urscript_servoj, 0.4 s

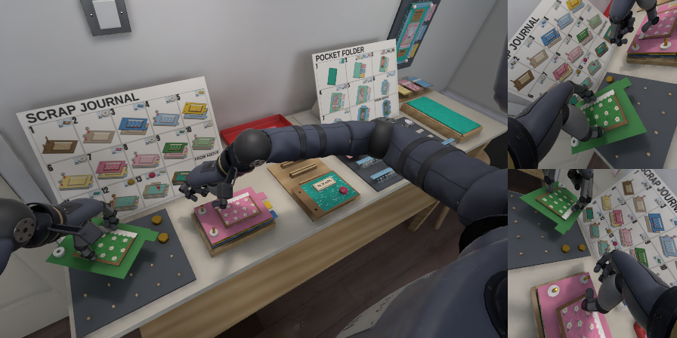R joints 74 19 -81 101 53 -67 41, 513 74 74, 0 0 -100, 72 69 0, 22, tips 17 21 106, 16 73 108, 7 44 74, -10 41 66, -21 39 59. L joints 63 74 -64 112 82 -55 2, 509 301 94, 0 0 -100, -83 56 0, 57, tips 14 -11 125, 24 -81 126, 7 -85 125, -10 -43 56, -22 -41 51. Torso joints 603. Base. Camera 106 206 598, 61 -39 -69, -50 -86 6
servoj([1.2915, 0.3257, -1.4142, 1.7672, 0.9193, -1.1686, 0.7073]) # right
rq_move(196) # right
set_thumb([0.017, 0.021, 0.106]) # right
set_index([0.016, 0.073, 0.108]) # right
set_middle([0.007, 0.044, 0.074]) # right
set_ring([-0.010, 0.041, 0.066]) # right
set_little([-0.021, 0.039, 0.059]) # right
servoj([1.0914, 1.2959, -1.1232, 1.9542, 1.4303, -0.9590, 0.0335]) # left
rq_move(104) # left
set_thumb([0.014, -0.011, 0.125]) # left
set_index([0.024, -0.081, 0.126]) # left
set_middle([0.007, -0.085, 0.125]) # left
set_ring([-0.010, -0.043, 0.056]) # left
set_little([-0.022, -0.041, 0.051]) # left
set_torso([0.603])
set_base([0.000, 0.000, 0.0000])

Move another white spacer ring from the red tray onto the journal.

servoj([1.3093, 0.5048, -1.3920, 1.9956, 0.8649, -1.3145, 0.9498]) # right
set_index([0.017, 0.073, 0.108]) # right
servoj([1.0912, 1.2961, -1.1231, 1.9538, 1.4308, -0.9586, 0.0326]) # left
rq_move(143) # left
set_thumb([0.017, -0.042, 0.118]) # left
set_index([0.023, -0.066, 0.124]) # left
set_middle([0.006, -0.070, 0.122]) # left
set_ring([-0.010, -0.044, 0.055]) # left
set_little([-0.021, -0.041, 0.051]) # left
set_base([0.000, 0.000, -0.0002])
